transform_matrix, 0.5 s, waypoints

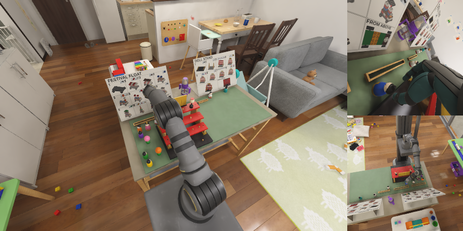R 586 -109 103, -22 -7 -97, 32 -95 0, 23, tips 13 15 104, 13 64 105, 5 37 62. Base. Camera 12 125 728, 60 -28 -74, -42 -91 0
matrix: 0.922 0.316 -0.223 0.586 0.307 -0.949 -0.075 -0.109 -0.235 0.000 -0.972 0.103; gripper: 0.023; thumb: 0.013 0.015 0.104; index: 0.013 0.064 0.105; middle: 0.005 0.037 0.062
base: 0.000 0.000 0.000

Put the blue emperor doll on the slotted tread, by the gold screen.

matrix: 0.926 0.298 -0.230 0.586 0.289 -0.954 -0.072 -0.109 -0.241 0.001 -0.971 0.065; gripper: 0.022
